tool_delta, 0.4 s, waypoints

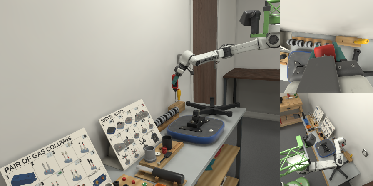R 238 430 1905, -48 87 14, 30 0 96, 46. Base. Camera 729, -2 25 97, 100 6 0

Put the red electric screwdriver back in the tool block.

R512581521485500526490 B500500500
